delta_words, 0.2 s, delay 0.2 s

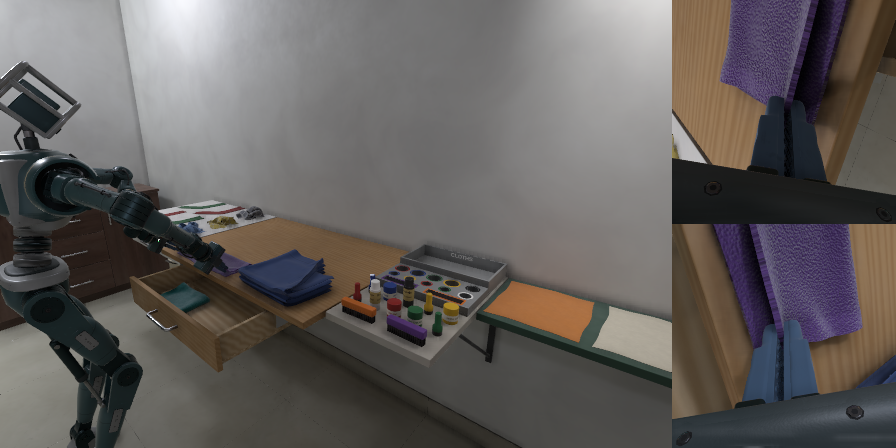R -445 553 1268, 27 72 63, 49 -67 56, 3. L -721 558 1506, 64 61 47, -42 79 -45, 3. Base. Camera 1403, 0 29 96, 100 1 0

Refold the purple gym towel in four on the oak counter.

R down 1 tipaway 0 open 10 L right 1 open 11
